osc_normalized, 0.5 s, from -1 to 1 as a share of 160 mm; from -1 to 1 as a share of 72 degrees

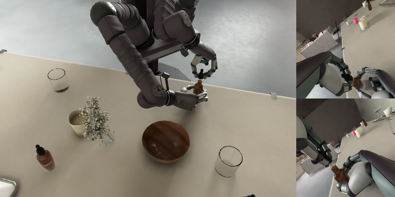R 582 -136 43, -35 87 -36, 92 38 1, 28, tips 18 18 140, 23 61 141, 7 60 141, -9 37 57, -23 36 52. L 578 -132 125, 1 1 -100, -53 -85 -1, 16, tips 15 -26 140, 23 -57 140, 6 -57 140, -9 -36 58, -23 -35 52. Camera 1112 -700 791, -59 35 -73, 51 86 -1

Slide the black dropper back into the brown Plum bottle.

[0.000, 0.000, 0.000, 0.000, 0.000, 0.000, 0.77, 0.000, 0.000, 0.000, 0.000, 0.000, 0.000, 0.000, 0.000, 0.000, 0.000, 0.000, 0.000, 0.000, 0.000, 0.000, -0.004, -0.019, -0.111, 0.058, -0.029, 0.000, 0.97, 0.000, 0.000, 0.000, 0.000, 0.000, 0.000, 0.000, 0.000, 0.000, 0.000, 0.000, 0.000, 0.000, 0.000, 0.000]
